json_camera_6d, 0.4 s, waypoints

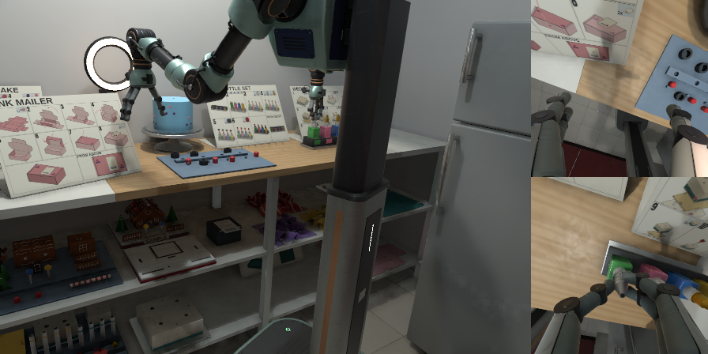R 234 -288 1869, -2 93 36, 60 -27 75, 9, tips 0 -14 145, 12 12 147, -12 13 147. L -405 -211 1314, -6 95 32, 61 -22 76, 126, tips 0 75 145, 12 -74 147, -12 -74 147. Base. Camera 466, 6 -95 -32
{"right": {"position": [0.234, -0.288, 1.869], "rotation": [-0.797, -0.232, 0.558, 0.604, -0.275, 0.748], "gripper": 0.009, "thumb": [0.000, -0.014, 0.145], "index": [0.012, 0.012, 0.147], "middle": [-0.012, 0.013, 0.147]}, "left": {"position": [-0.405, -0.211, 1.314], "rotation": [-0.792, -0.238, 0.562, 0.608, -0.221, 0.763], "gripper": 0.126, "thumb": [0.000, 0.075, 0.145], "index": [0.012, -0.074, 0.147], "middle": [-0.012, -0.074, 0.147]}, "base": [0.000, 0.000, 0.000]}

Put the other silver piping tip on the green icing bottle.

{"right": {"position": [0.233, -0.278, 1.872], "rotation": [-0.796, -0.232, 0.558, 0.604, -0.275, 0.748], "gripper": 0.000, "thumb": [0.000, -0.005, 0.141], "index": [0.012, 0.004, 0.144], "middle": [-0.012, 0.005, 0.144]}, "left": {"position": [-0.405, -0.211, 1.314], "rotation": [-0.792, -0.238, 0.562, 0.608, -0.222, 0.762], "gripper": 0.126, "thumb": [0.000, 0.075, 0.145], "index": [0.012, -0.074, 0.147], "middle": [-0.012, -0.074, 0.147]}, "base": [0.000, 0.000, -0.001]}
